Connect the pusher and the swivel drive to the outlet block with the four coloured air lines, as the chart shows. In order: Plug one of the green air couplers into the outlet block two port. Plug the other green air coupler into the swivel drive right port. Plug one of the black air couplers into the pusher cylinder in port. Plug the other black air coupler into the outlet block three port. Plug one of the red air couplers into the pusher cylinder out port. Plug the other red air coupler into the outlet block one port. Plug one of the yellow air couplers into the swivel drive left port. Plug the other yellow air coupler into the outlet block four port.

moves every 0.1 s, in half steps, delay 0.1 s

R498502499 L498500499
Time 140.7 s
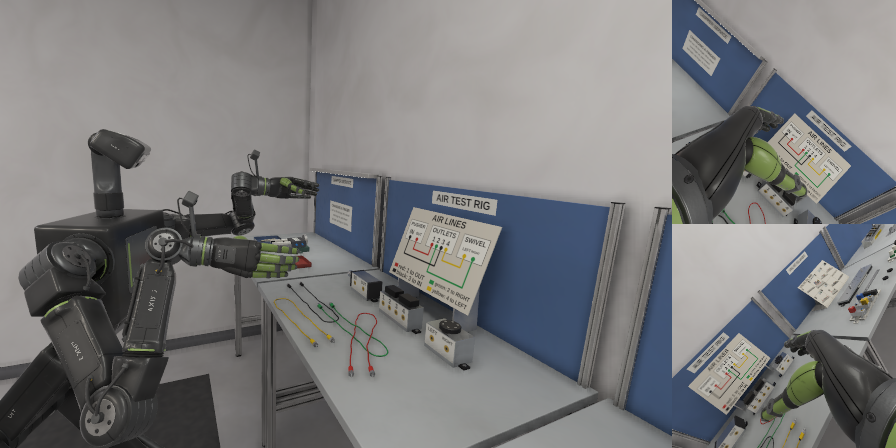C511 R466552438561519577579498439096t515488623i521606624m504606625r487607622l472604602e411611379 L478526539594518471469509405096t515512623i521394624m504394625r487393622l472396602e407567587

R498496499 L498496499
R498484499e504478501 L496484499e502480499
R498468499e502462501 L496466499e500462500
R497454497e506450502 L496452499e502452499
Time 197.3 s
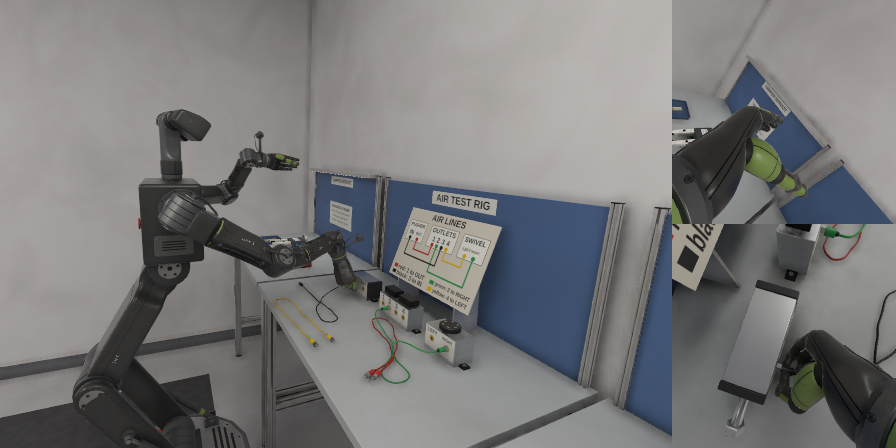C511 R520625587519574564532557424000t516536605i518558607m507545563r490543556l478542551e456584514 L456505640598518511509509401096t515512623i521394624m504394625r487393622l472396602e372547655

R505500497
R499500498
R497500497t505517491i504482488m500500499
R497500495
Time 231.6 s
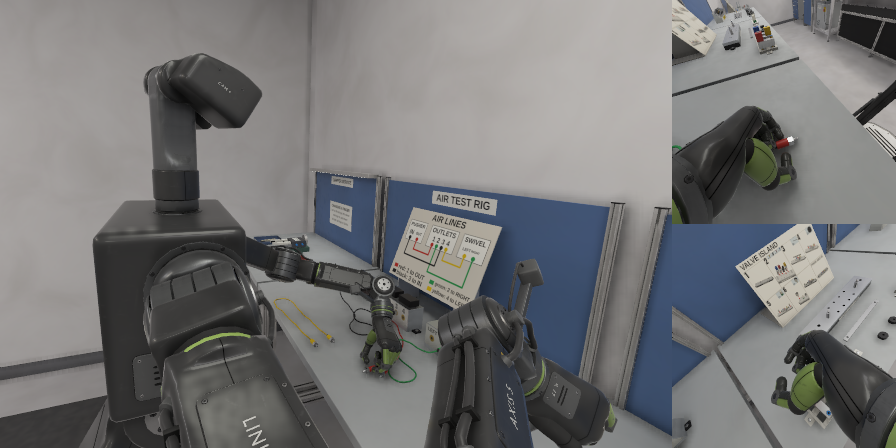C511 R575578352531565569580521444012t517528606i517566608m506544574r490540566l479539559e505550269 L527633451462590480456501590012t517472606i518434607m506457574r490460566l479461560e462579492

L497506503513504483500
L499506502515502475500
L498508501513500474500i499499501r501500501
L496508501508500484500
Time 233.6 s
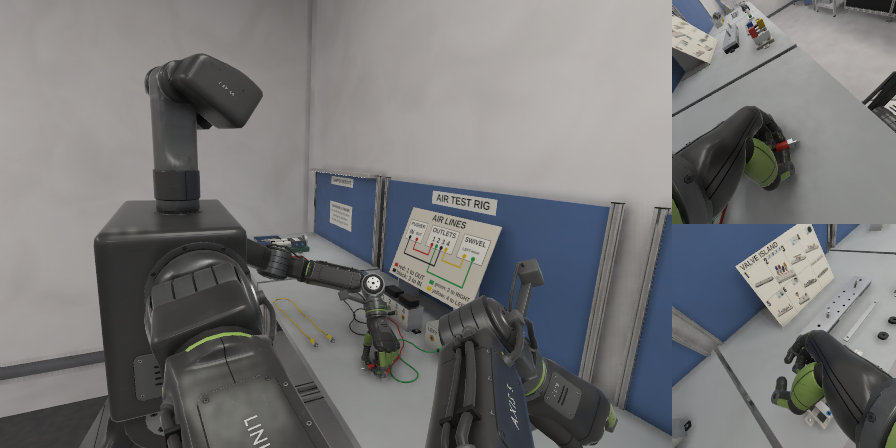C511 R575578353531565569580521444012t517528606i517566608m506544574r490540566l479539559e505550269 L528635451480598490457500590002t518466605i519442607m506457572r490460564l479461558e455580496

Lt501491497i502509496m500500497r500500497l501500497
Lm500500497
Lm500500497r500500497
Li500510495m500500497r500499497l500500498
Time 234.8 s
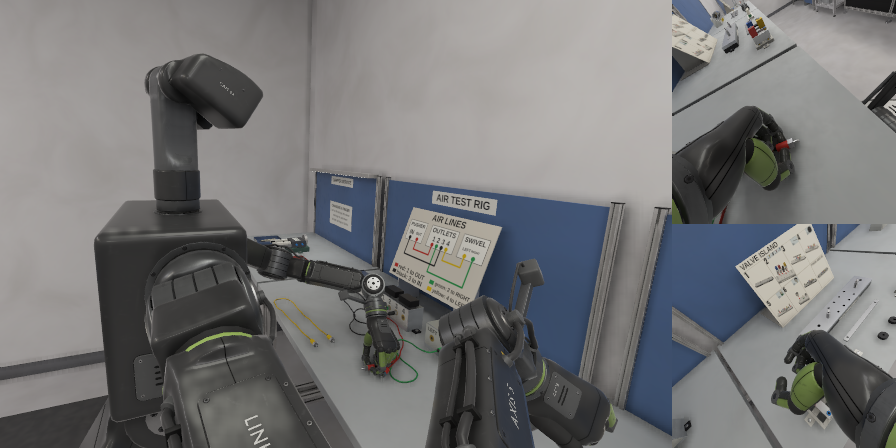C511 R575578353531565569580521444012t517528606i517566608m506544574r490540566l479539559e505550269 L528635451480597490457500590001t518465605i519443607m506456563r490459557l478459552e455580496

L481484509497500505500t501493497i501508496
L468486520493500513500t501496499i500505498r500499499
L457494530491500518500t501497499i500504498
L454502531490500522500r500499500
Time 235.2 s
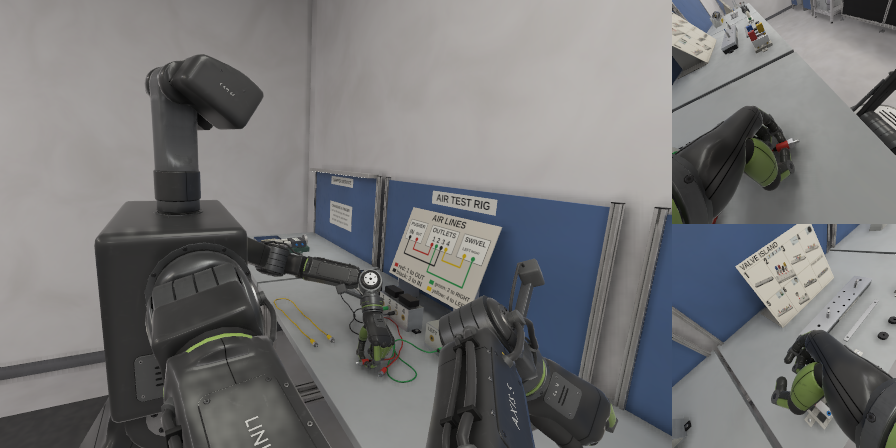C511 R575578353531565569580521444012t517528606i517566608m506544574r490540566l479539559e505550269 L523632454474596487457500590002t518466606i518443608m506455562r490458556l478458551e453578499

L464508526490500520500
L480514513492500516500
L493518504495500511500
L498518501
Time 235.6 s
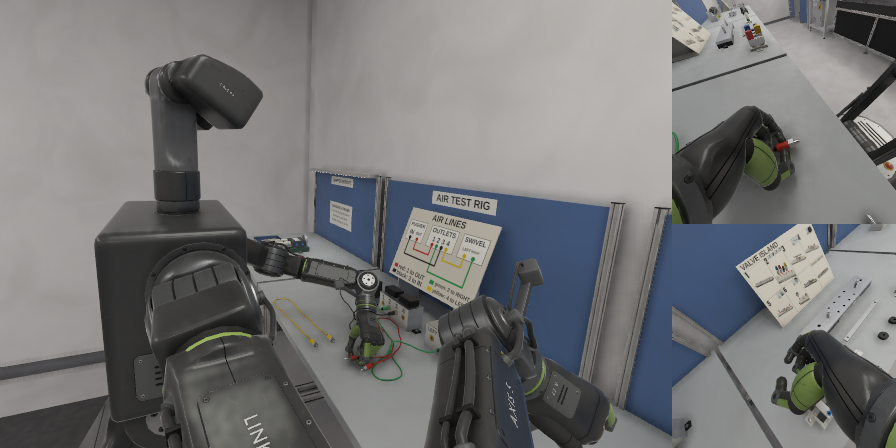C511 R575578353531565569580521444012t517528606i517566608m506544574r490540566l479539559e505550269 L516634458461590481457500590002t518466606i518442608m506455562r490457556l478458551e452578499

L498514501
hold
Lt500495498i501506498
Lt500493497i501507497
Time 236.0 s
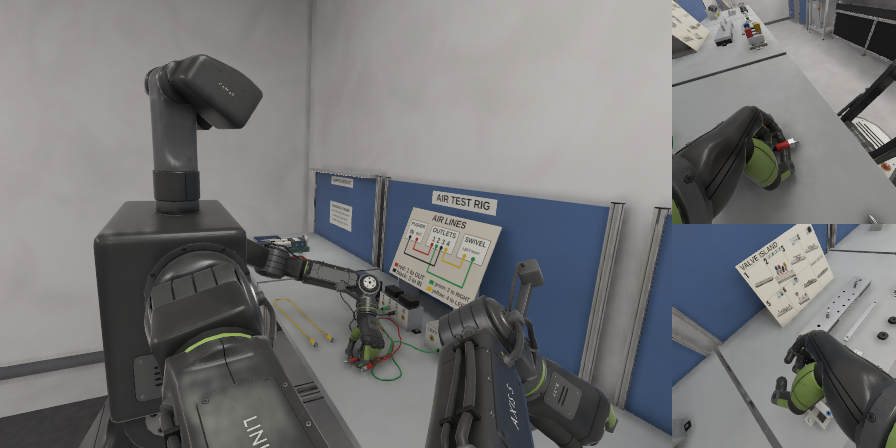C511 R575578352531565569580521444012t517528606i517566608m506544574r490540566l479539559e505550269 L516635458460590481457500590002t518466606i518443607m506455562r490457556l478458551e453579498

Lt500492497i502508497
L497500503t500491496i502509496
L497484503t501490495i502510495
L498464506498492499500t501492496i501509495
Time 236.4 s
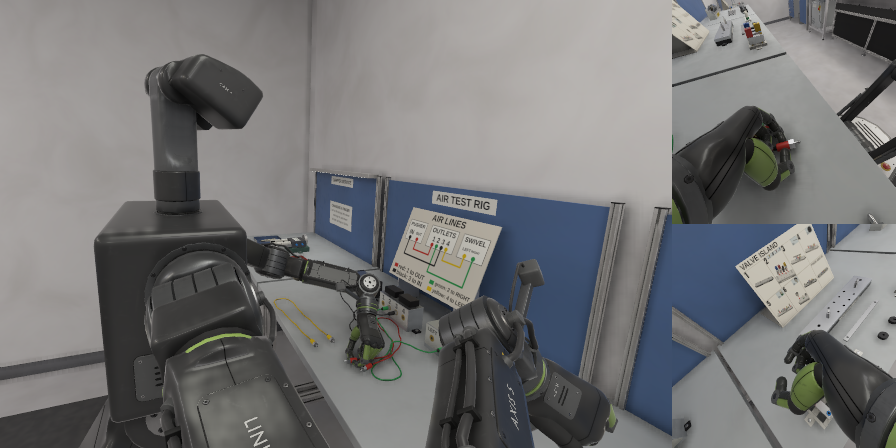C511 R576578353531565569580521444012t517528606i517566608m506544574r490540566l479539559e505550269 L516634458460590481457500590002t518465606i520443608m506455562r490457556l478458551e453579498

L501448513496476499500t501495498i500506497
L500452523494460500500t500496499i500505498e468480527
L501466527490450499500e455486527
L502480530487444501500t500495498i501506497e448492523
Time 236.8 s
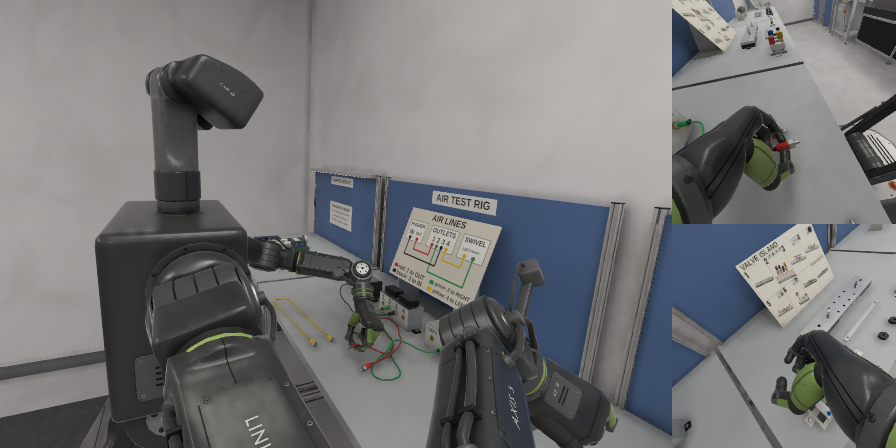C511 R576578353531565569580521444012t517528606i517566608m506544574r490540566l479539559e505550269 L517624461465589471439503579002t517466606i518443608m506455562r490457556l478458551e447576503

L502488530489442501500
L504490530490442499500i501505497
L502492530490442499500
L501494529490440499500i501506497
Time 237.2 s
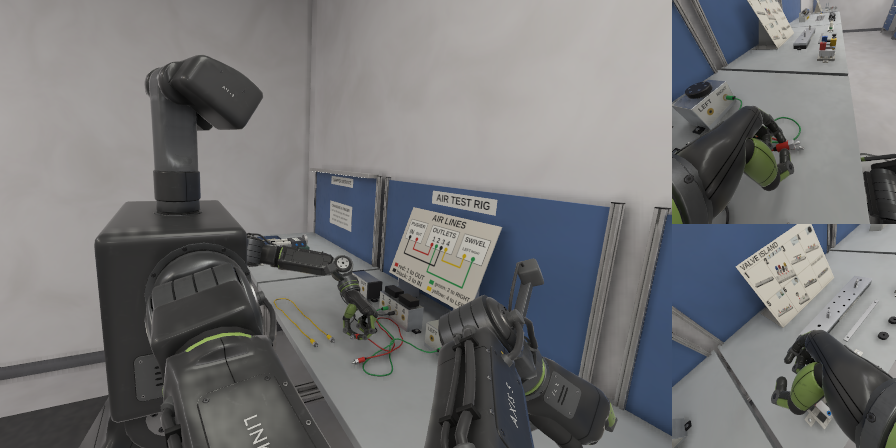C511 R576578353531565569580521444012t517528606i517566608m506544574r490540566l479539559e505550269 L519621466482586452412508546002t517466606i518443609m506455562r490457556l478458551e433574508

L501496527490442499500
L501496529490442499500
L502496532492442500500
L499500535491442502500
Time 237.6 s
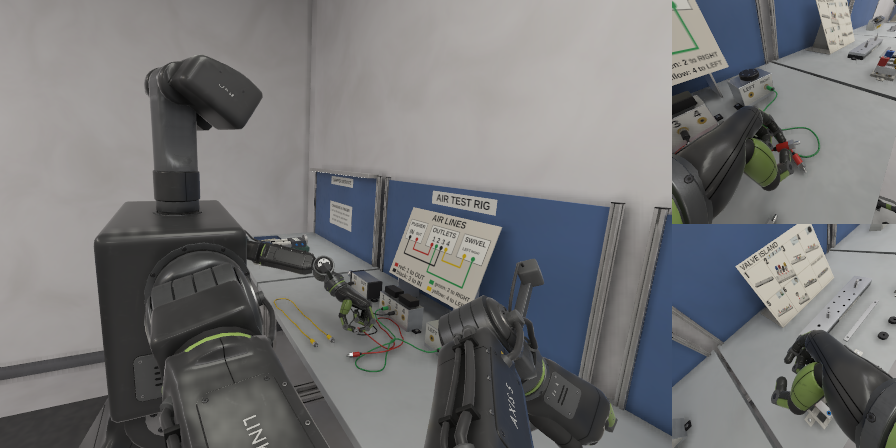C511 R575578353531565569580521444012t517528606i517566608m506544574r490540566l479539559e505550269 L521619471505582443400509504002t517466606i518443609m506455562r490457556l478458551e419572511

L498498532492446500500
L499496529492452500500e483492502
L500494525492454498500e484524490
L499498529494452500500
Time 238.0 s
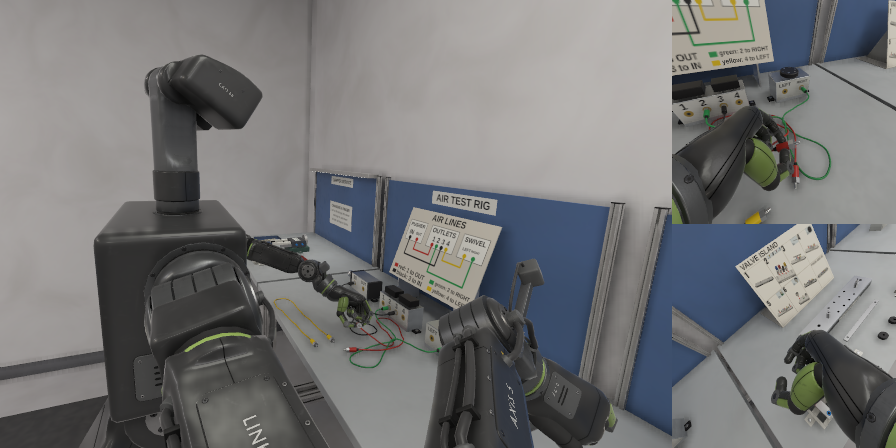C511 R575578353531565569580521444012t517528606i517566608m506544574r490540566l479539559e505550269 L522618476527579444406508466002t517466606i518443609m506455562r490457556l478458551e411566512

L498498537494446500500
L499496541496442501500
L498500547498440501500t501494497i501507496
L496500553498438501500t502493497
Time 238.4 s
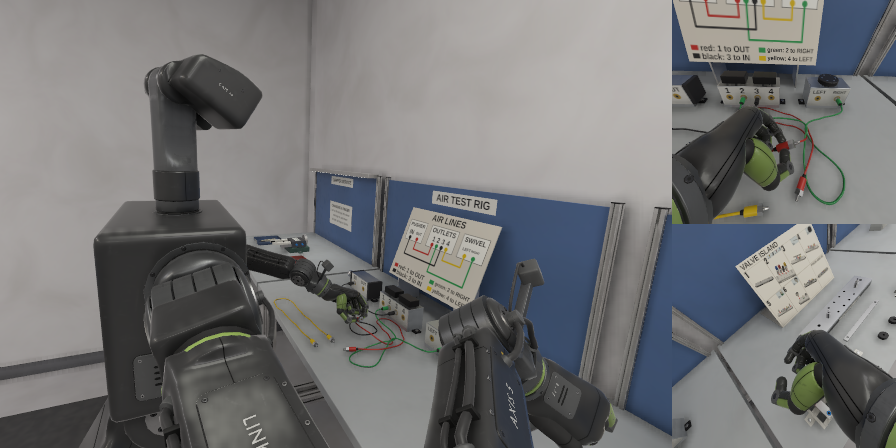C511 R575578353531565569580521444012t517528606i517566608m506544574r490540566l479539559e505550269 L522617484547577456427505432002t517466606i518443609m506455562r490457556l478458551e406573509

L492504560499438502500t502492496i502509495
L488506569503440505500t501491496i502510494
L486508575504440507500t501490496
L488510577506440510500i502510494
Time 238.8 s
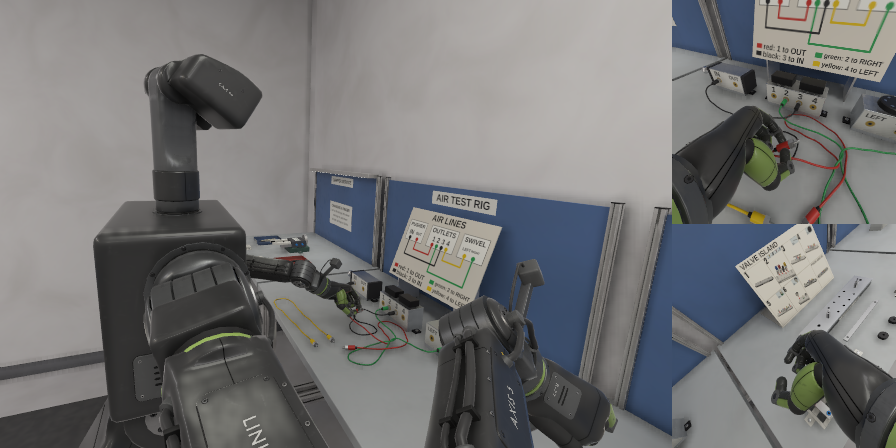C511 R575578353531565569580521444012t517528606i517566608m506544574r490540566l479539559e505550269 L521616498559578480463504407001t518466606i518443608m506455562r490457556l478458551e405582505

L489512582506440510500e564544478
L490514591504440509500e570536479
L491516597503444511500e571530482
L491516603503450511500e571522484
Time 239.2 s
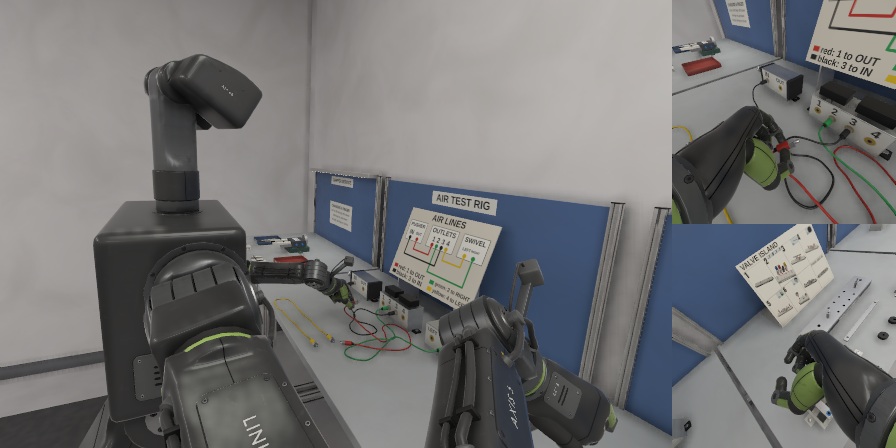C511 R576578353531565569580521444012t517528606i517566608m506544574r490540566l479539559e505550269 L519619517557582508506506400001t518465606i518443608m506455562r490457556l478458551e413588501

L494518602501460511500t501492496i502509494e565510490
L495518598499468510500t501491496i502510494
L494520594499476510500t501490495
L494520592500482508500
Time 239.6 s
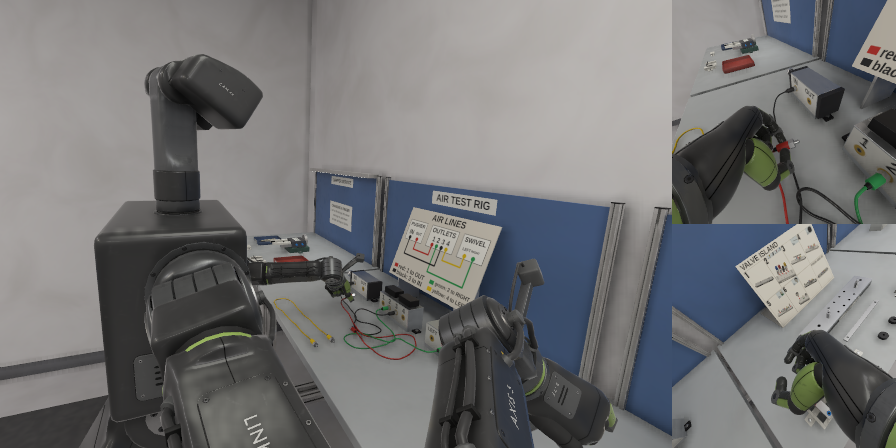C511 R576578353531565569580521444012t517528606i517566608m506544574r490540566l479539559e505550269 L518622539546586523532507406001t518465606i519443608m506455562r490457556l478458551e424590500

L495520590498484508500
L497518590498484508500
L497516574498488506500
L496512553499492504500
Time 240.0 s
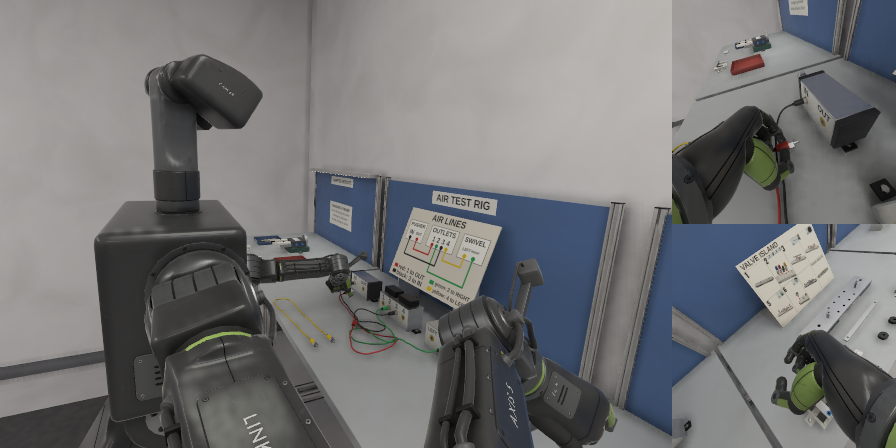C511 R575578353531565569580521444012t517528606i517566608m506544574r490540566l479539559e505550269 L517626558538589526543508410001t518465606i518443608m506455562r490457556l478458551e433588500

L498508531501496504500
L498504514501498502500t500491496
Lt500494498i501507496
Lt500497499i501505497
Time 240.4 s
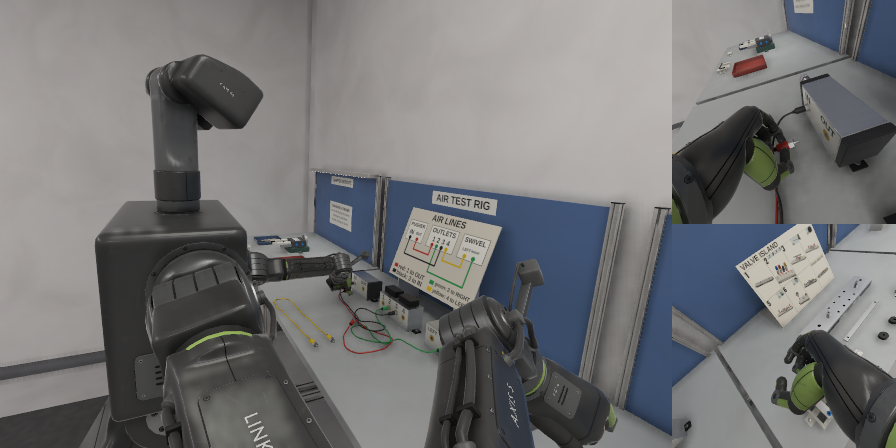C511 R576578353531565569580521444012t517528606i517566608m506544574r490540566l479539559e505549269 L517627563535590527545509411001t517465606i518443608m506455562r490457556l478458551e438586500

hold
hold
Lt500496498
L502504501
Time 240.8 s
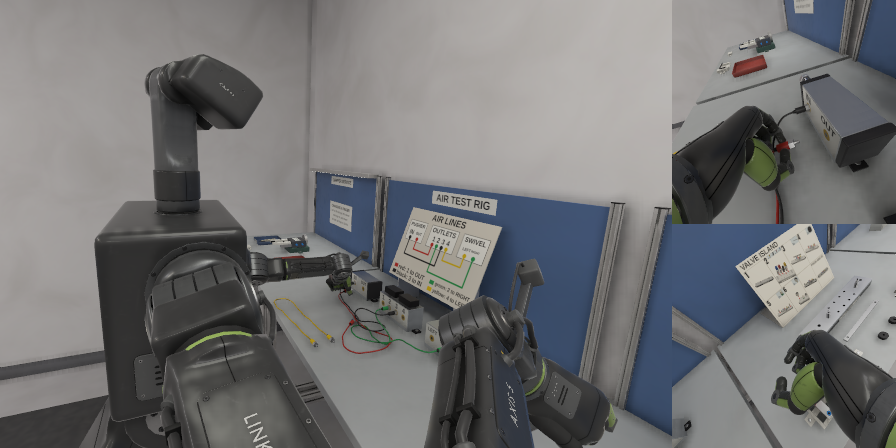C511 R576578353531565569580521444012t517528606i517566608m506544574r490540566l479539559e505550269 L516627563535590527545509411002t517466606i518443608m506455562r490457556l478458551e438586500

hold
L499504502
hold
hold
hold
